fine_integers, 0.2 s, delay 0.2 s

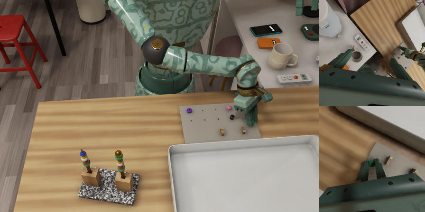R 572 132 30, 35 17 -92, 46 -89 2, 20. L 338 412 280, 43 -3 -90, 38 -90 22, 110. Base. Camera 1078 -372 874, -61 19 -77, 30 95 0
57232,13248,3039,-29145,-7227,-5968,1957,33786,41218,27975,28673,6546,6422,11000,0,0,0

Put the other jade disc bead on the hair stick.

57568,8587,8261,-29379,-6574,-6058,0,33765,41193,28001,28673,6545,6433,11000,5,17,3
